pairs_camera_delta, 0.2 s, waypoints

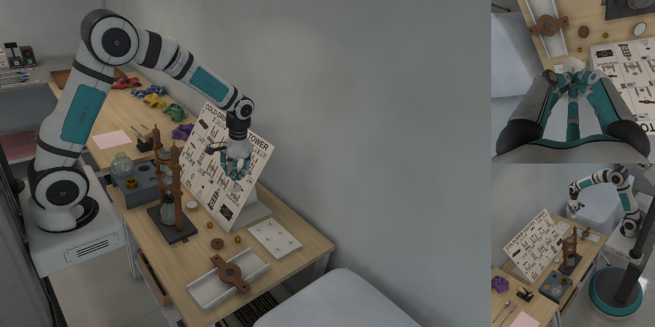R -33 39 1123, -6 84 54, 43 -47 77, 8, tips 0 -13 147, 12 -4 146, 7 9 147, -7 9 148, -12 -4 147. Base. Camera 1012, 6 -84 -54

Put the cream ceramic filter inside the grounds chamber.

position x=+2 y=-18 z=-11 grip=-8 thumb thumb_x=+0 thumb_y=+13 thumb_z=-7 index index_x=-15 index_y=+5 index_z=-10 middle middle_x=-12 middle_y=-13 middle_z=-10 ring ring_x=+10 ring_y=-15 ring_z=-11 little little_x=+16 little_y=+6 little_z=-10 | base forward=+0 left=+0 turn_left=+0.0
